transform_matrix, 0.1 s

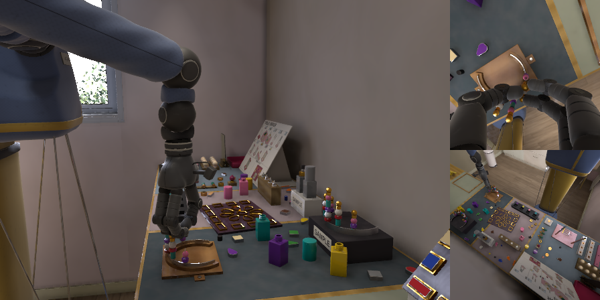R 467 -650 94, 0 0 -100, -63 -77 0, 1, tips 0 -14 159, 15 13 160, -15 7 158. Camera 384 -1393 393, 24 96 -15, 97 -24 -1
matrix: 0.773 -0.634 0.001 0.467 -0.634 -0.773 -0.004 -0.650 0.003 0.002 -1.000 0.094; gripper: 0.001; thumb: 0.000 -0.014 0.159; index: 0.015 0.013 0.160; middle: -0.015 0.007 0.158

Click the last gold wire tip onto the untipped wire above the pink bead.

matrix: 0.773 -0.635 0.004 0.466 -0.635 -0.773 -0.009 -0.652 0.009 0.004 -1.000 0.084; gripper: 0.000; thumb: 0.000 -0.010 0.157; index: 0.015 0.008 0.158
